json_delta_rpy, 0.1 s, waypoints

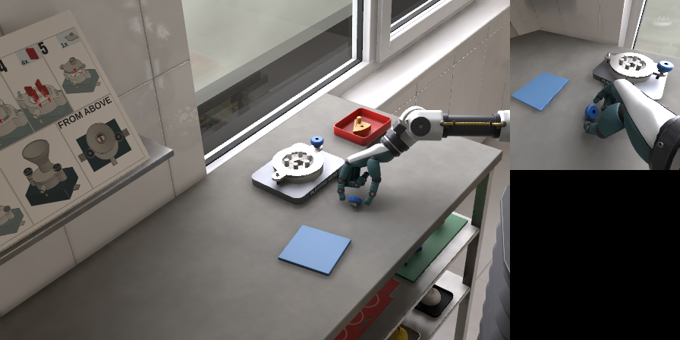R 436 -318 22, 8 62 -78, 99 -14 0, 28, tips 15 17 124, 15 77 126, 6 44 74, -10 40 66, -21 39 60. Base. Camera 272 897 972, 26 -78 -57, -96 -26 -8

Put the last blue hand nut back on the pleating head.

{"arm": {"position": {"x": 0.2, "y": -0.4, "z": -3.7}, "rotation": {"roll": -0.1, "pitch": 0.0, "yaw": 0.0}, "grip": 0.30, "thumb": {"thumb_x": -0.4, "thumb_y": 0.6, "thumb_z": 0.0}, "index": {"index_x": -0.3, "index_y": 0.4, "index_z": -0.1}, "middle": {"middle_x": 0.0, "middle_y": 0.4, "middle_z": -0.8}, "ring": {"ring_x": 0.0, "ring_y": 0.1, "ring_z": -0.8}, "little": {"little_x": -0.5, "little_y": 0.1, "little_z": -1.4}}, "base": {"forward": -0.2, "left": 0.2, "turn_left": 0.0}}
